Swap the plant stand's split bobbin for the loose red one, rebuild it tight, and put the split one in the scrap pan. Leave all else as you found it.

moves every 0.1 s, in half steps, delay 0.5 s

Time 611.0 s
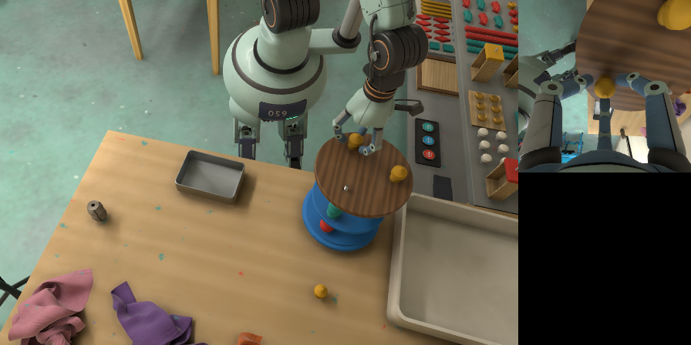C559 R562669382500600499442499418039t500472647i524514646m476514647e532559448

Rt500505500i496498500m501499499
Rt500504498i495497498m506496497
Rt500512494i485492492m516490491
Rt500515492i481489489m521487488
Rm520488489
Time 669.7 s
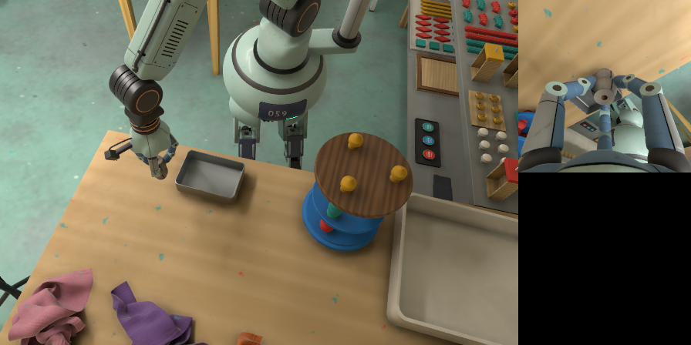C559 R452696380499600499481501598029t500478647i519511646m480512646e498572426

R527550510
R508538503
R500522502
R500508500
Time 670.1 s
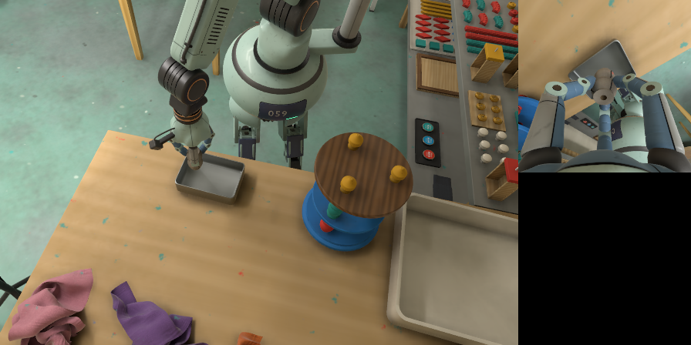C559 R472700388499600499480500598029t500477647i519510646m480511646e506568429

hold
hold
R498516502
R497534504
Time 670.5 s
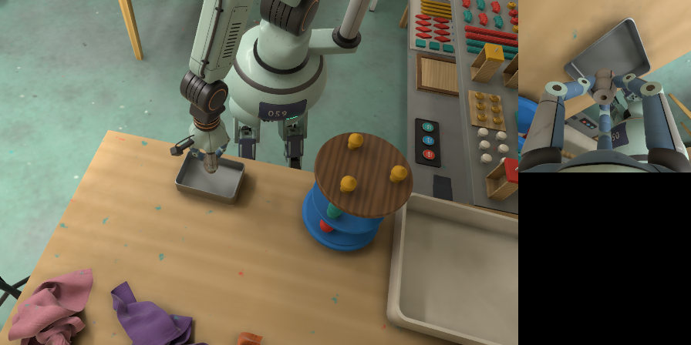C559 R477709390500600499479501598029t500477647i519510646m480511646e504571424

R497544506500498500500i494495498m505495498
R497546506
R499542504
R500534500
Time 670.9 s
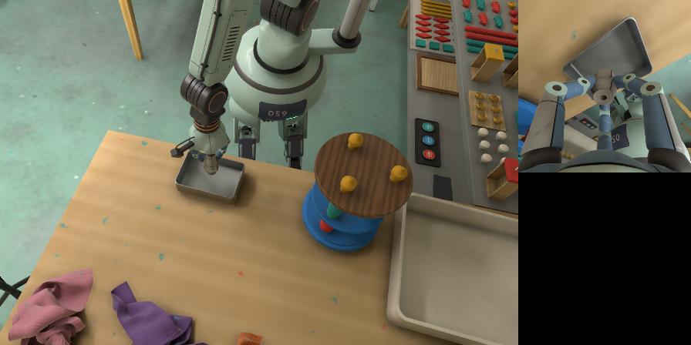C559 R477711390500600499479501598029t500477647i519510646m480511646e503572423

R500526500
R500518500
R500508500
R500502500
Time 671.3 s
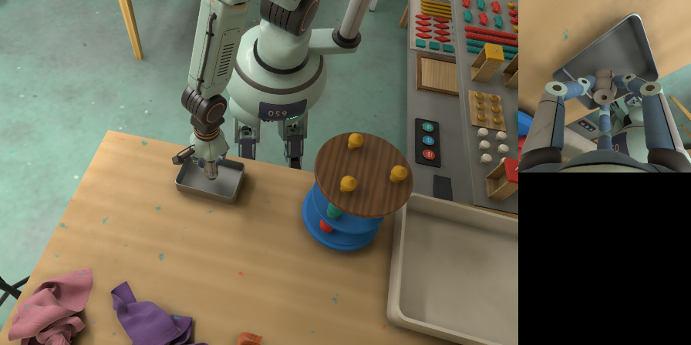C559 R477721391500600499478501598029t500477647i520510646m480511646e499578417

hold
hold
Rt500504499i497497499m503497499
Rt500501500i499500500m501500500
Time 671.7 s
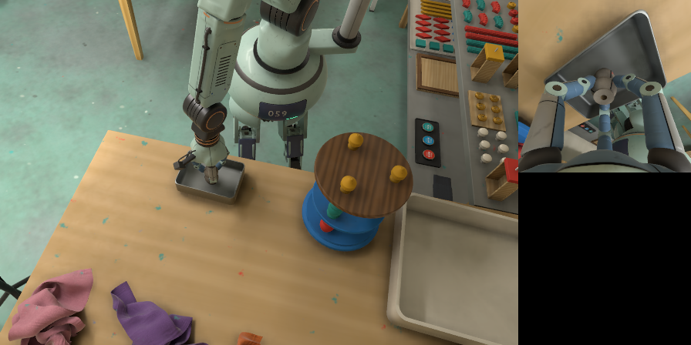C559 R477725391500600499478501598029t500477647i519510646m480511646e497581414

Rt500498500i502501500m498501500
Rt500496500i504502500m496502500
Rt500490500i509505500m491505500
Rm493504500
Ri505503500
hold
Ri500501500
hold
Rt500501500
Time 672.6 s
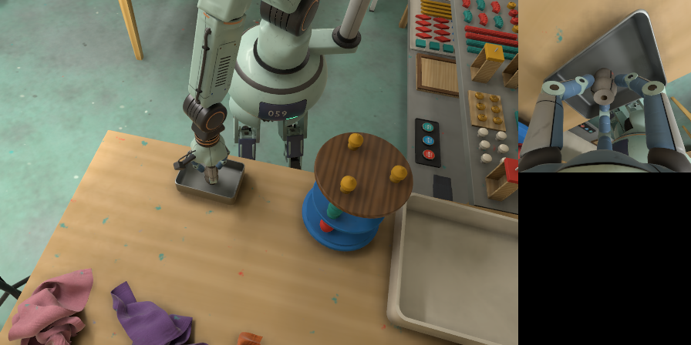C559 R477725391500600499478501598043t500470647i526514647m474515647e497581414

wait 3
R500474500t500488500i510506500m490506500
R500448500t500482500i515509500m485509500
R502428502
R503418505
R510414516
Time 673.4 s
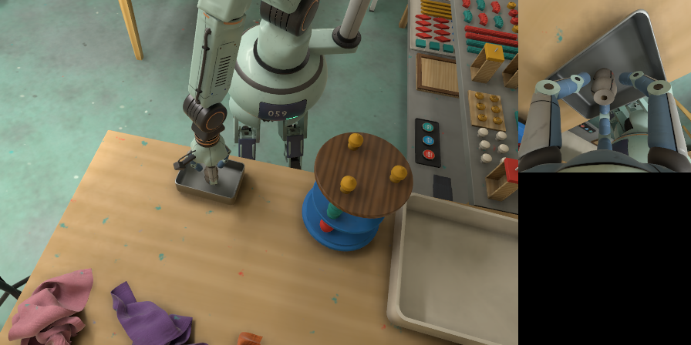C559 R477725391500600499478501598050t500467647i528516647m471516647e497581414

R518414531502500500500
R530420547i501500500
R538430560
R540436564
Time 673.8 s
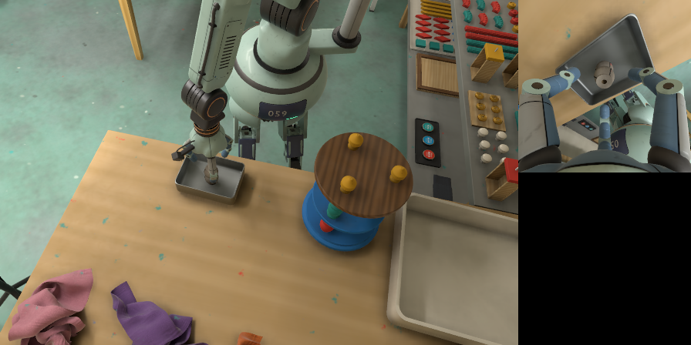C559 R477710392500600499478501598082t500450647i542525647m457525647e504571424

R538440562
R530456547
R520472531
R508488515
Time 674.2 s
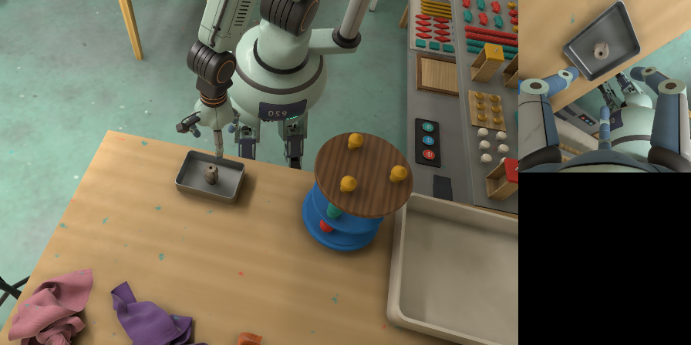C559 R483693401499600499479501598084t500450647i543525647m457525647e516561443

hold
R500500500
hold
hold
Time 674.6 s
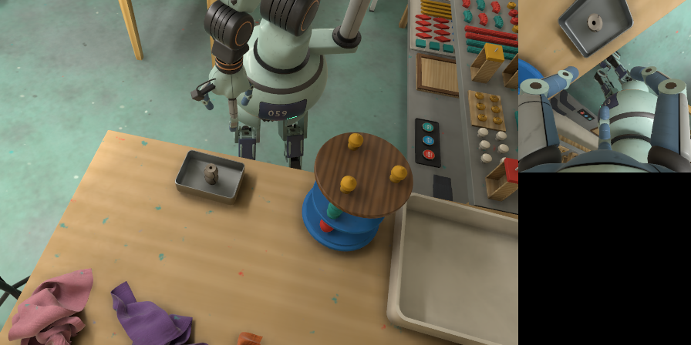C559 R490682412499600499478501598084t500450647i543525647m456525647e527557460

hold
hold
hold
hold
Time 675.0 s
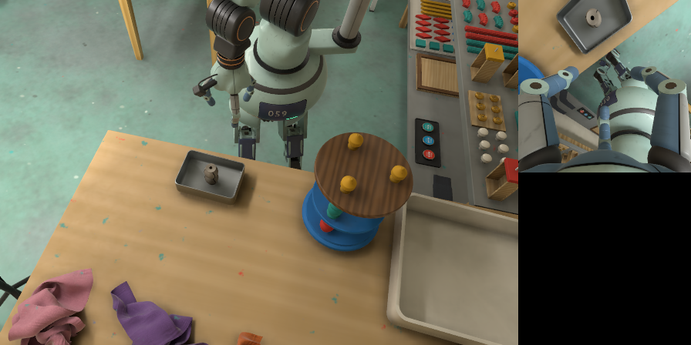C559 R490682413499600500478500598084t500450647i543525647m456525647e527557460

hold
hold
hold
hold
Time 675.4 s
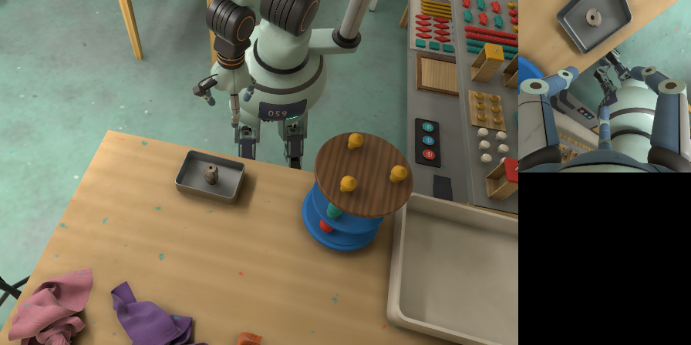C559 R490682413499600500478500598084t500450647i543525647m456525647e527557460

hold
hold
hold
hold
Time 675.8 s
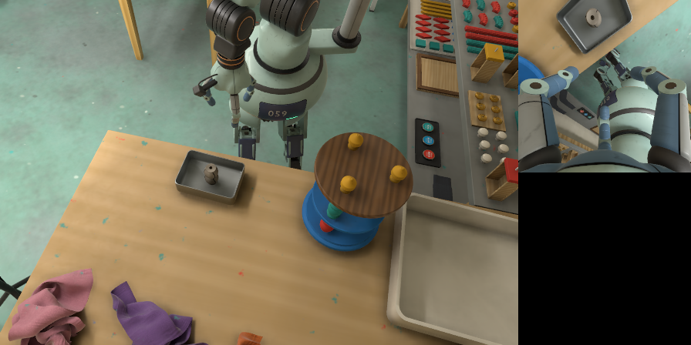C559 R490682413499600500478500598084t500450647i543525647m456525647e527557460

done
